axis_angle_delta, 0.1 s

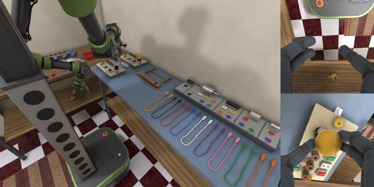R 467 249 933, -19 -12 -98, -82 -52 22, 35, tips 0 -26 145, 12 26 146, -12 26 146. L 105 221 739, 0 0 -100, -99 12 0, 40, tips 0 29 145, 12 -28 147, -12 -28 146. Base. Camera -30 -646 1413, 48 58 -65, 77 -64 0

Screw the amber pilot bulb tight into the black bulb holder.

right position: -0.8 2.2 -0.5; rotation: 0.01 -0.10 0.99 2.0; gripper: 2.1; thumb: 0.0 1.5 -0.4; index: 0.0 -1.3 -0.3; middle: 0.0 -1.2 -0.3
left position: 0.0 0.0 0.0; gripper: 4.0; thumb: 0.0 0.0 0.0; index: 0.0 0.0 0.0; middle: 0.0 0.0 0.0
base: 0.0 0.0 0.0
